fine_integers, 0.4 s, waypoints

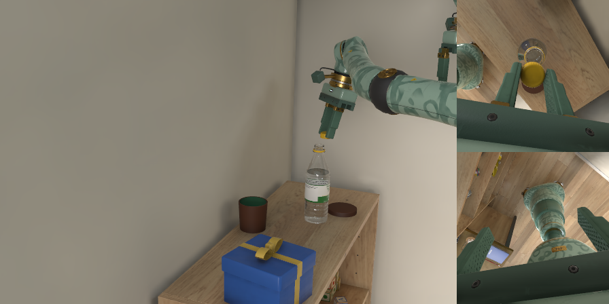R 409 47 1445, 0 0 -100, 0 -100 0, 110. L 612 285 1298, 1 27 -96, 100 -6 0, 30. Camera -639 1014 1663, 90 -33 -28, -34 -94 0
40887,4673,144481,-31411,-21,21,11000,61238,28548,129781,-21394,-20091,-2959,3036

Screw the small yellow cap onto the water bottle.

40877,4707,144481,-31410,-25,15,11000,61509,30425,127927,-21410,-20096,-2969,2039
